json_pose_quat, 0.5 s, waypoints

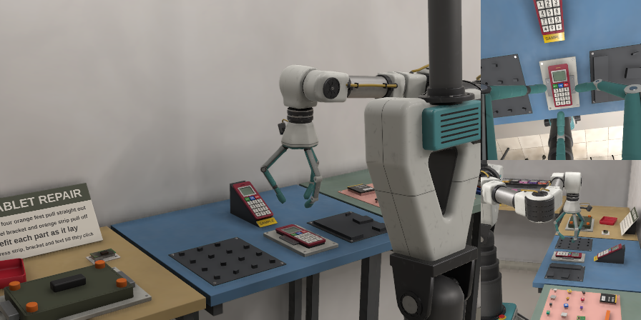R 458 -98 88, 0 0 -100, -67 -75 0, 61, tips 0 -37 183, 32 19 183, -32 18 183. Base. Camera -651 942 608, 76 -59 -26, -62 -79 -1
{"arm": {"position": [0.458, -0.098, 0.088], "rotation": [0.000, -0.935, 0.356, 0.002], "gripper": 0.061, "thumb": [0.000, -0.037, 0.183], "index": [0.032, 0.019, 0.183], "middle": [-0.032, 0.018, 0.183]}, "base": [0.000, 0.000, 0.000]}

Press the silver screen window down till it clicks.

{"arm": {"position": [0.450, -0.098, 0.118], "rotation": [0.000, -0.956, 0.294, 0.002], "gripper": 0.118, "thumb": [0.000, -0.066, 0.200], "index": [0.058, 0.033, 0.200], "middle": [-0.058, 0.033, 0.200]}}
